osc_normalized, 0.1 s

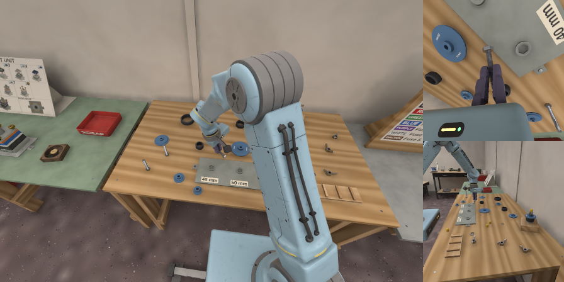R 469 224 75, 1 -25 -97, -82 55 -15, 8. Base. Camera 18 194 653, 65 8 -76, 12 -99 0

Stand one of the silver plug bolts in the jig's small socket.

[-0.035, 0.016, -0.001, 0.121, -0.097, -0.061, 1.00, 0.000, 0.000, 0.000]
